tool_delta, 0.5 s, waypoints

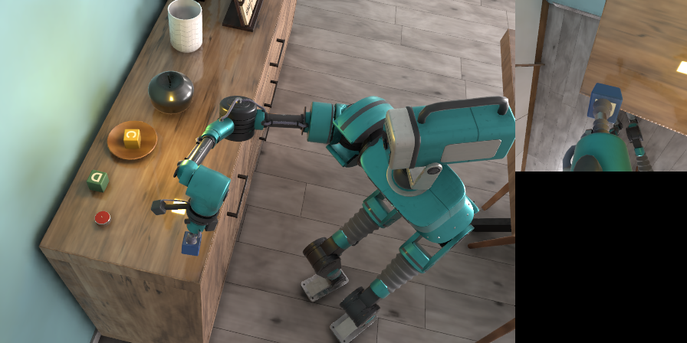R -72 988 464, -26 94 -21, -34 11 93, 0. Camera 1898, 7 83 56, 100 -8 0

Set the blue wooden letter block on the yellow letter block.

R519577489495500516500
